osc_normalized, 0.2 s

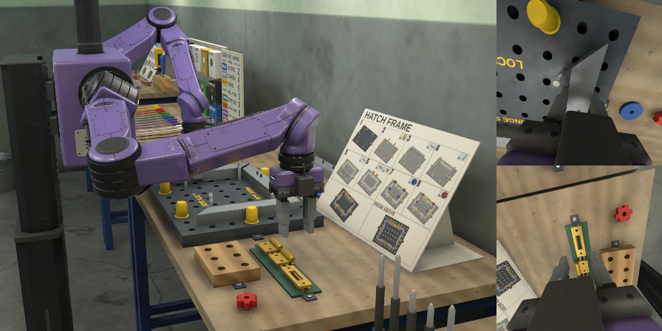R 385 -527 942, 0 0 -100, -100 -4 0, 43. L 328 125 877, 0 0 -100, -4 100 0, 40. Base. Camera -29 -1551 1384, 28 92 -27, 95 -30 -1

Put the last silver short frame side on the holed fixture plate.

[0.000, 0.000, 0.000, 0.000, 0.000, 0.000, 0.09, 0.008, 0.002, -0.016, 0.000, 0.000, 0.000, 0.36, 0.000, 0.000, 0.000]
